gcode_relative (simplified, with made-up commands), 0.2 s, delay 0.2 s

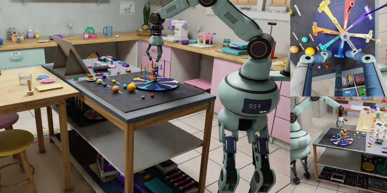R -329 -535 959, 0 -1 -100, 17 99 -1, 42, tips 0 -29 146, 25 14 147, -25 15 147. Base. Camera 1434 -592 1331, -94 0 -34, -1 100 2

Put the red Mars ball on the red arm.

G91 G1 X39.3 Y-1.3 Z-18.0 A-0.9 B0.1 C0.4 S42.0
